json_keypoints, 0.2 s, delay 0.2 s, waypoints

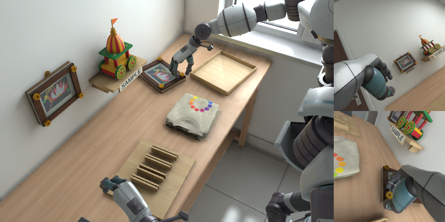R 769 -359 54, 0 0 -100, 66 75 -1, 35, tips 22 30 153, 34 86 154, 9 86 154. L 533 471 247, 75 -15 -64, -63 13 -77, 24, tips 21 -35 153, 30 -80 155, 6 -80 155. Base. Camera 115 820 1112, 38 -60 -71, -85 -53 -1
{"right": {"points": [769.3, -358.2, 173.6, 750.5, -379.3, 53.7, 787.2, -338.0, 53.4], "thumb": [21.7, 30.3, 152.9], "index": [33.8, 85.9, 154.3], "middle": [9.1, 86.0, 154.5]}, "left": {"points": [443.2, 489.8, 324.0, 519.3, 474.2, 229.9, 547.3, 468.4, 264.0], "thumb": [21.4, -35.3, 153.3], "index": [30.2, -79.9, 154.5], "middle": [6.2, -80.4, 154.7]}, "base": [0.0, 0.0, 0.000]}

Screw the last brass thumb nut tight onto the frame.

{"right": {"points": [771.3, -358.4, 174.3, 766.8, -386.7, 54.5, 774.7, -331.0, 54.2], "thumb": [22.1, 31.0, 152.9], "index": [33.1, 86.6, 154.4], "middle": [9.2, 86.8, 154.7]}, "left": {"points": [443.9, 489.7, 324.3, 520.2, 474.0, 230.4, 548.1, 468.3, 264.4], "thumb": [21.3, -34.9, 153.3], "middle": [6.2, -80.5, 154.8]}, "base": [0.4, 0.3, 0.000]}
